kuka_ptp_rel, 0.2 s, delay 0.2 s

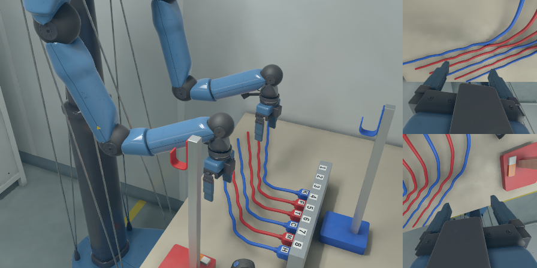R joints -26 12 99 0 -111 26, 460 -27 182, 0 0 -100, 0 -100 0, 94. L joints 19 5 109 0 -114 -19, 433 335 181, 0 0 -100, 0 -100 0, 94. Torso joints 806. Base. Camera 978 -888 1051, -47 69 -56, 82 57 1

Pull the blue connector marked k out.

R: PTP_REL {A1 -0.03, A2 0.13, A3 -0.24, A4 -0.01, A5 0.06, A6 0.02}
L: PTP_REL {A1 0.05, A2 0.12, A3 -0.23, A4 0.02, A5 0.07, A6 -0.04}
SET_base({forward 23.2, left 4.4, turn_left -0.36})
